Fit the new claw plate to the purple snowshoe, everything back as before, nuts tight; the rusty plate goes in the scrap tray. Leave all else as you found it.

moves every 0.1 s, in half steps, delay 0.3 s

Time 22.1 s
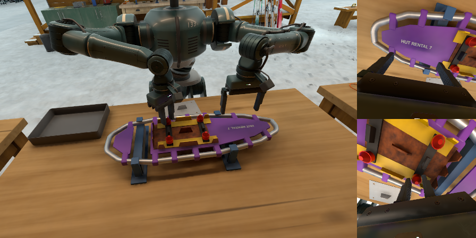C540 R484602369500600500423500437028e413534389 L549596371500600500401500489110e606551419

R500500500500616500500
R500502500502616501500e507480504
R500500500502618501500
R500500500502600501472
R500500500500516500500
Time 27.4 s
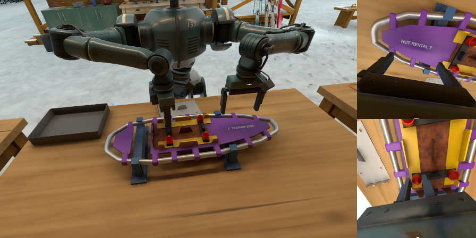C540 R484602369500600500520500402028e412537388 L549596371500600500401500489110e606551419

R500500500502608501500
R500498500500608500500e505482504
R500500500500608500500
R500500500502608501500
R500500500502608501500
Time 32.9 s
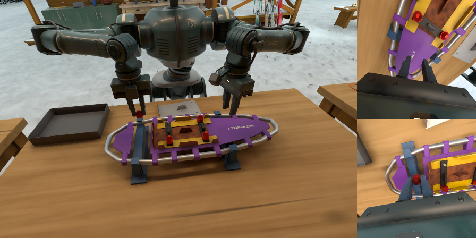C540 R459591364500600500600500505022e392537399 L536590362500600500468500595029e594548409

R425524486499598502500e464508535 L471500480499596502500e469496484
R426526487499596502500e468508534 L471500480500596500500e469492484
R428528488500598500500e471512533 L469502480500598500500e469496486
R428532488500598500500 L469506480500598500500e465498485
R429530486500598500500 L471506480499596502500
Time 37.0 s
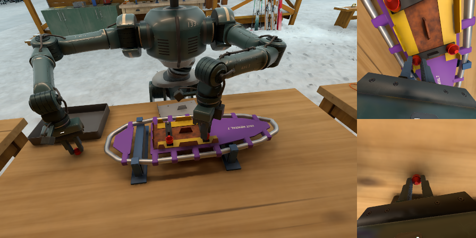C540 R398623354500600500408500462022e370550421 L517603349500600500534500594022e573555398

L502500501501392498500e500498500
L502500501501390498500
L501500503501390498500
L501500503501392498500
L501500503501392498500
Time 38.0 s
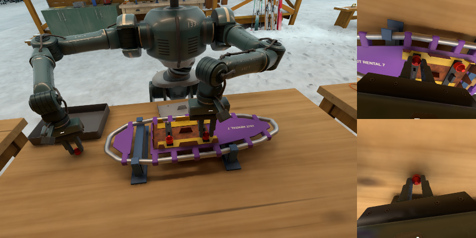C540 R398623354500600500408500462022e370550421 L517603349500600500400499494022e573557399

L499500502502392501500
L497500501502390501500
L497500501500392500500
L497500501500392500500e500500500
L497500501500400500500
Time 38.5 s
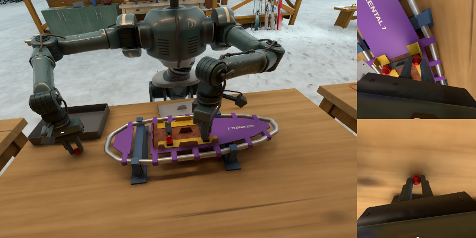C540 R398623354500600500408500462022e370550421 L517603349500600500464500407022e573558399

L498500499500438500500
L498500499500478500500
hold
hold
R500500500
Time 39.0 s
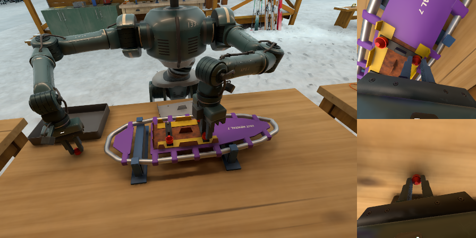C540 R398623354500600500408500462022e370550421 L517603349500600500542500409022e573560399

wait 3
R498500499500500500510 L498500499500550500510
L498500499500600500506
L498500499500616500500
L500500500500618500500e504492501
L500500500500616500500
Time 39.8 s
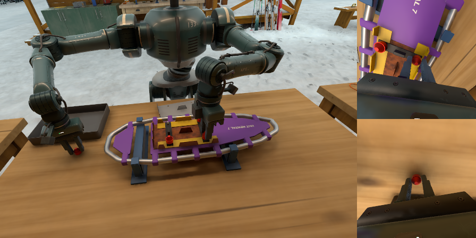C540 R398623354500600500408500462031e370550421 L517603349500600500518500402028e573560399

L500500500502616501500
L500500500502616501500e502492501
L501500498500616500500
R502496501 L500500500500618500500
R501492503 L500500500500618500500
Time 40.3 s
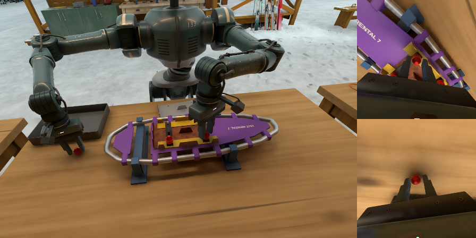C540 R398623354500600500408500462032e370550421 L517603349500600500426500432028e573558398

R499482502 L500500500500616500500e504490501
R498474499 L502502501500616500500
R501474498 L500500500500616500500
R502478501 L500502500502616501500
R500486500 L500500500502616501500e500494500
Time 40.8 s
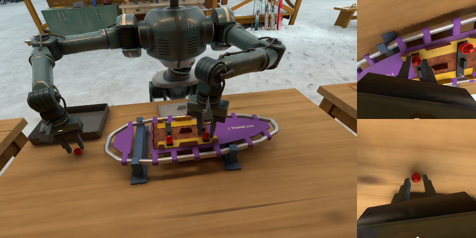C540 R398621355500600500408500462032e369550422 L517603349500600500412500547028e573556398

R500492500 L500500500500616500500
R500496500 L500500500500618500500
L500500500500618500500
L500500500499616502500e504494501
L500500500499616502500
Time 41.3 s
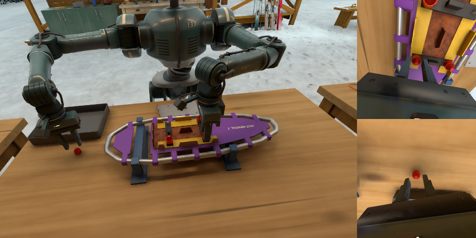C540 R398616354500600500408500462032e369549423 L517603349500600500503500600028e573555398

L500500500500616500500
L500502500500618500500
L500500500500618500500e502494501
L500500500500616500500
L500500500500616500500
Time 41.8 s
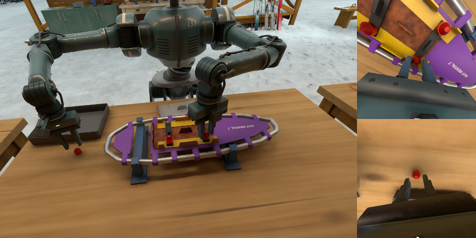C540 R398616354500600500408500462032e369548423 L517603349500600500591500541028e573555399

L500500500500602500472
L500500500500518500500e502494501
L500500500500428500500
L500500500500390500500
L500500500500384500500
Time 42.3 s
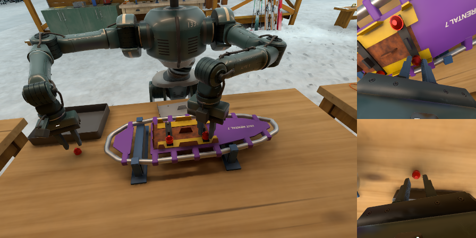C540 R398616354500600500408500462032e369549423 L517603349500600500585500448024e573554398

L500500500500382500500e500502500
L500500500500382500500
L500500500500384500500
L500500500500384500500e502498501
L500500500500382500500
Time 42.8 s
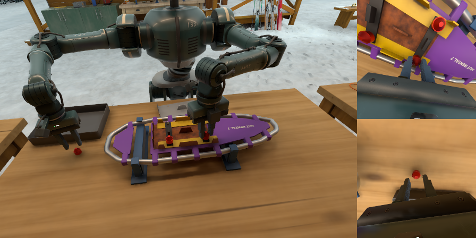C540 R398616354500600500408500462032e369549423 L517603349500600500588500547022e573555398

L500500500501382498500
L500500500501384498500
L500500500501382498500
L500500500500382500500e502498501
L500500500500384500500
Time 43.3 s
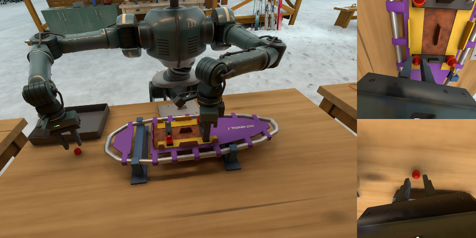C540 R398616354500600500408500462032e369548423 L517603349500600500496500600022e573555398

L500500500501382498500
L499500502501382498500
L499500502500382500500
L499500502500384500500e502500501
L499498502501384498500
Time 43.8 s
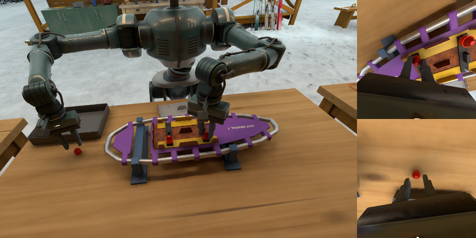C540 R398616354500600500408500462032e369549423 L517603349500600500413500550022e573556398

L499498502501382498500
L499498502501382498500
L499498502501384498500e496504499
L499498502501384498500
L500498500500384500500
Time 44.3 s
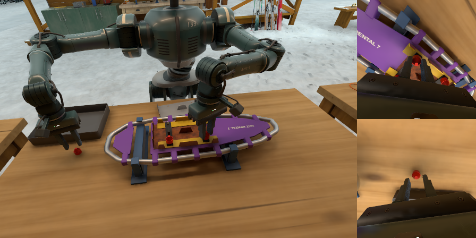C540 R398616354500600500408500462032e369548423 L517603349500600500425500434022e573558399

L498498499500382500500e498500499
L498498499500390500500
L498498499500432500500
hold
L500498500500496500500
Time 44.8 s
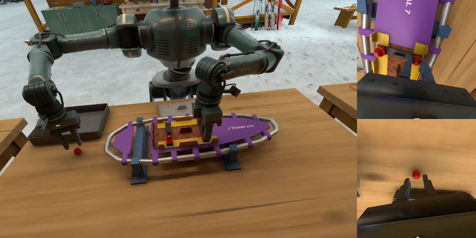C540 R398616354500600500408500462032e369549423 L517603349500600500525500403022e573559399

hold
hold
L498500499500548500510
L498500499500594500506
L500500500500608500500
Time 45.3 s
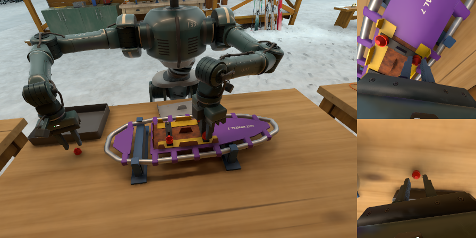C540 R398616354500600500408500462032e369549423 L517603349500600500544500410022e573560399

L502500501500608500500e503488499
L502500501500608500500
L500500500500608500500
L500500500502608501500
L500500500502608501500e500494500
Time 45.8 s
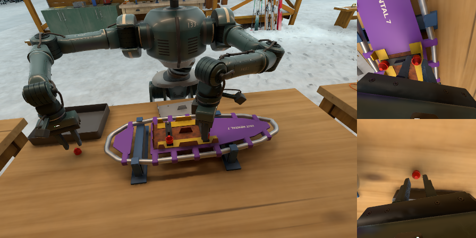C540 R398616354500600500408500462032e369549423 L517603349500600500460500408028e573558398

L498500499500606500500
L500500500500608500500
L500502500500608500500e502494501
L500500500500608500500
L500500500500608500500
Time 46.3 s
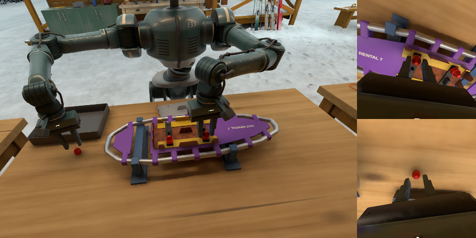C540 R398616354500600500408500462032e369549423 L517603349500600500403500477028e573557398

L500500500500608500500
L500500500500608500500e504490501
L500500500502608501500
L500500500502608501500
L500500500500608500500
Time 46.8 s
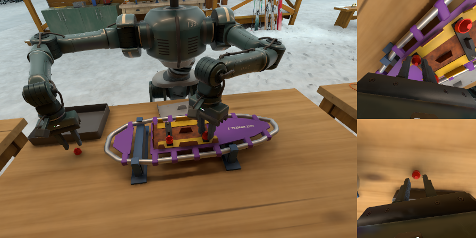C540 R398616354500600500408500462032e369548423 L517603349500600500430500572028e573557398

L500500500500608500500
L500500500500608500500e502492501
L500500500499608502500
L500500500500608500500
L500502500500608500500
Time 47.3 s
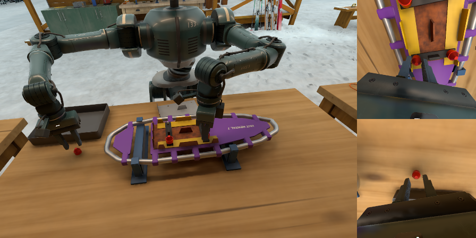C540 R398616354500600500408500462032e369549423 L517603349500600500536500593028e573556398

L500500500502608501500
L500500500502608501500e500490500
L500500500500594500472
L500500500500512500500
L500500500500426500500
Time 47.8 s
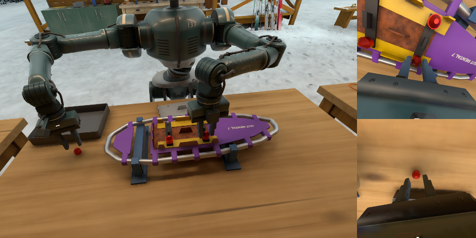C540 R398616354500600500408500462032e369549423 L517603349500600501599500516028e573555398

L500500500498390499500
L500500500498384499500
L500500500500382500500e502496501
L500500500500382500500
L500500500500382500500
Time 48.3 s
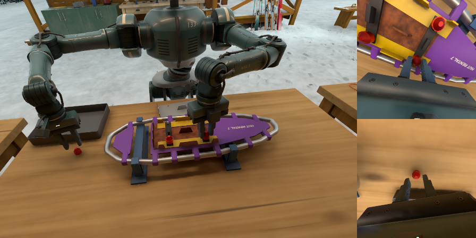C540 R398616354500600500408500462032e369549423 L517603349500600500589500547024e573555398

L500500500500382500500
L500500500500382500500
L500500500500384500500e502498501
L500500500501384498500
L500500500501382498500
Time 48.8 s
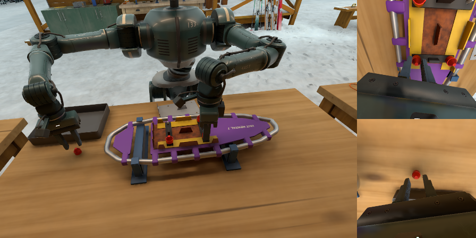C540 R398616354500600500408500462032e369549423 L517603349500600500496500600024e573555398

L500500500498382499500
L500500500498382499500
L500500500501382498500e501500503
L500500500501384498500
L500500500501384498500
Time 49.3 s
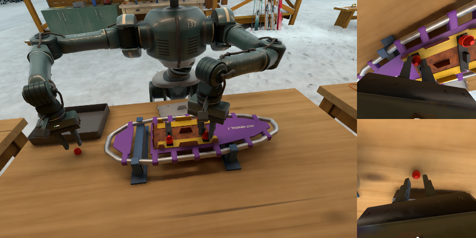C540 R398616354500600500408500462032e369549423 L517603349500600500408500540024e573556399

L500500500501382498500
L500500500501382498500e498502499
L500500500501382498500
L500500500501382498500
L500500500501384498500
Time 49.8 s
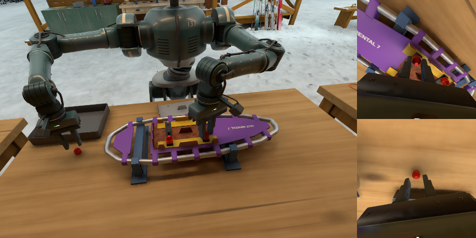C540 R398616355500600500408500462032e369548423 L517603349499600500424500435024e573558399

L500500500500384500500e498504499
L500500500500390500500
L500500500500432500500
L500500500500478500500
L500500500500496500500
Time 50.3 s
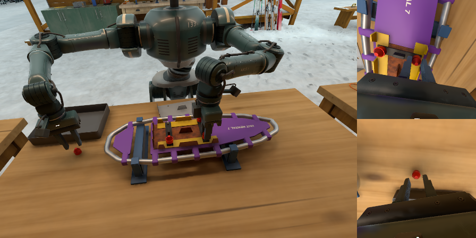C540 R398616354500600500408500462032e369548423 L517603349500600500525500403024e573559399

hold
hold
L500500500500550500510
L500500500500600500504e501488498
L500500500500616500500
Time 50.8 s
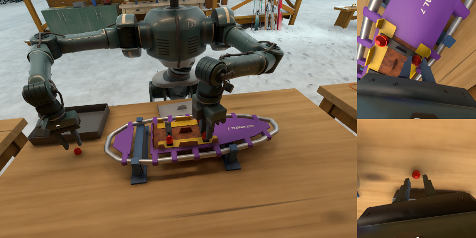C540 R398616354500600500408500462032e369548423 L517603349500600500544500410024e573560399

L500500500500618500500
L500500500500618500500
L500500500502618501500e502490501
L500500500502616501500
L500500500500616500500
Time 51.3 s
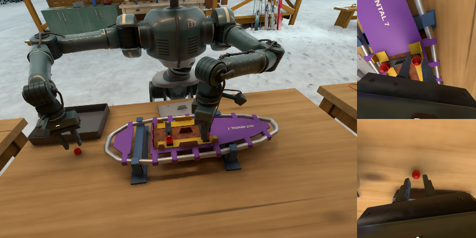C540 R398616354500600500408500462032e369549423 L517603349500600500453500411028e573558399

L500500500500616500500
L500500500500616500500e502494501
L498500499500616500500
L500500500500618500500
L500500500502618501500e500496500
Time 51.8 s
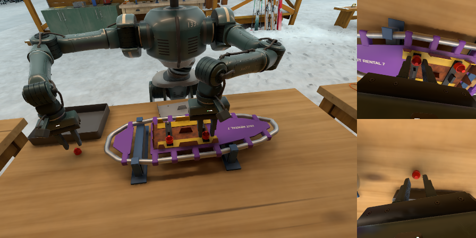C540 R398616354500600500408500462032e369549423 L517603349500600500400500503028e573557398

L500500500502618501500
L498500499500618500500
L499500502500616500500e502494501
L499500502500616500500
L500500500499616502500
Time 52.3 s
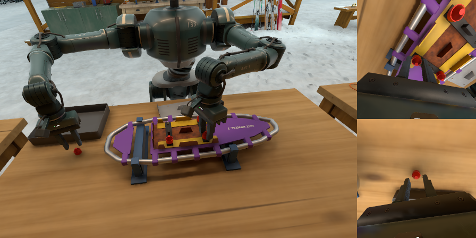C540 R398616354500600500408500462032e369549423 L517603349500600500450500586028e573556398

L500500500499616502500e504496501
L500500500500618500500
L500500500500618500500
L500502500500616500500e502496501
L501500498500616500500
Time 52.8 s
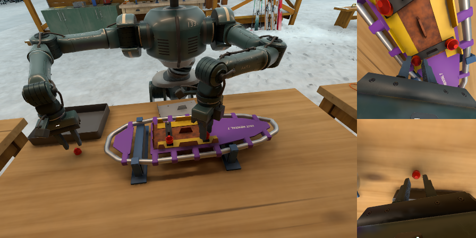C540 R398616354500600500408500462032e369548423 L517603349500600500565500576028e574555399

L500500500500600500472
L500500500500518500500
L500500500500430500500e500500500
L500500500500390500500
L500500500500384500500
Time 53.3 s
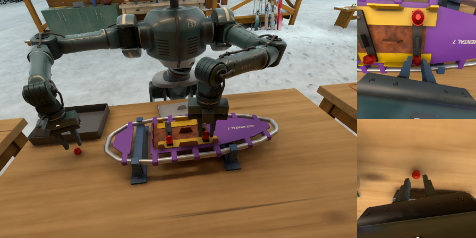C540 R398616354500600500408500462032e369549423 L517603349500600500600500491023e573554398

L500500500500382500500e502498501
L500500500500382500500
L500500500500382500500
L500500500501382498500
L500500500501382498500e496502499
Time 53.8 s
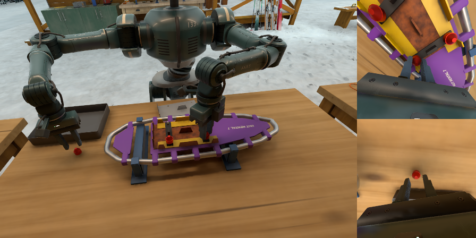C540 R398616355500600500408500462032e369549423 L517603349500600500568500574022e574555399

L500500500500384500500
L500500500500382500500
L500500500500382500500e500502500
L500500500500382500500
L499500502501384498500
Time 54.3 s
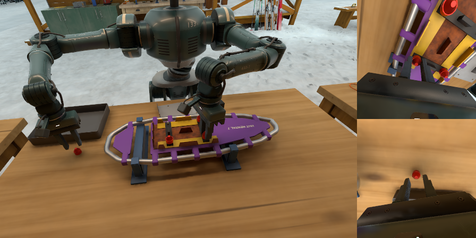C540 R398616354500600500408500462032e369548423 L517603349500600500463500593022e573556399

L499500502501382498500e498500499
L499500502500384500500
L499500502500384500500
L499500502501382498500
L499500502501382498500e496502499
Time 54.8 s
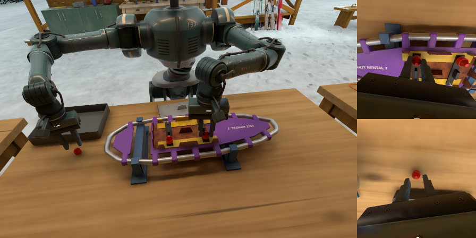C540 R398616354500600500408500462032e369549423 L517603349500600500400500496022e573557398

L499500502500384500500
L499500502500382500500
L499500502501382498500e496502499
L498500499500384500500
L498500499500392500500
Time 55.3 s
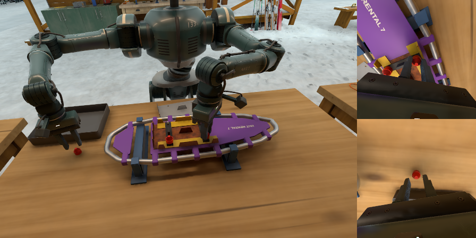C540 R398616354500600500408500462032e369549423 L517603349500600500450500413022e573558399

L498500499500434500500
L498500499500478500500
L498500499500496500500
hold
L498500499500508500510
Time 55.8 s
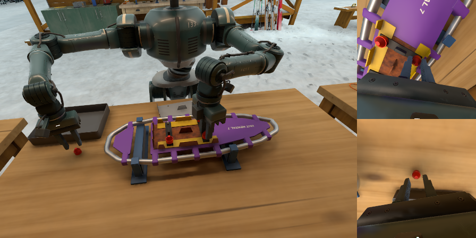C540 R398616355500600500408500462032e369549423 L517603349500600500542500409022e573560399

L498500499500546500506
L500500500500588500500e504492501
L502500501500606500500
L502500501500608500500
L500500500502608501500e502492501
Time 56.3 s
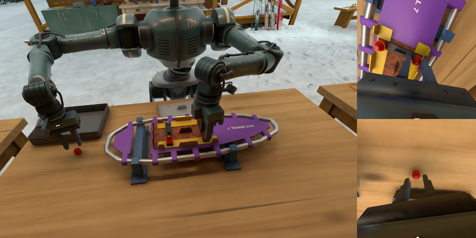C540 R398616354500600500408500462032e369549423 L517603349500600500521500402028e572560398

L500500500502608501500
L501500498500608500500
L500500500500608500500
L500500500500608500500e504492501
L500500500500608500500
